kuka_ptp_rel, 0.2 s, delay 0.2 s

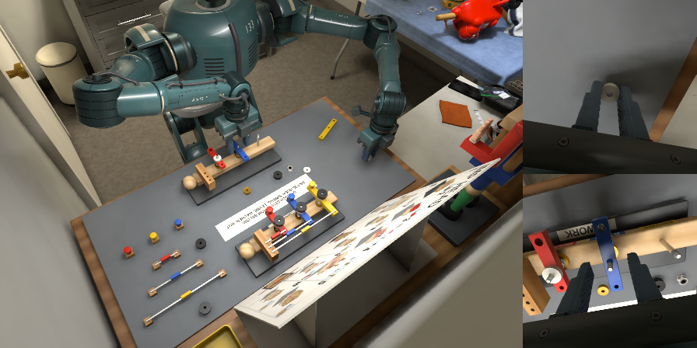R joints 118 35 -111 132 105 -72 91, 303 -102 966, 0 0 -100, -1 100 0, 41. L joints 88 45 -93 89 -92 86 -137, 514 240 902, 0 0 -100, 1 100 0, 20. Torso joints 366. Base. Camera 857 -430 1699, -48 36 -80, 58 82 2

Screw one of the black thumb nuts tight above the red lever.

R: PTP_REL {A1 -1.52, A2 5.23, A3 0.27, A4 -4.42, A5 -1.06, A6 -3.82, A7 -18.45}
L: PTP_REL {A1 1.16, A2 -2.52, A3 1.04, A4 5.09, A5 1.04, A6 1.67, A7 7.59}
L: GRIP(0.0)
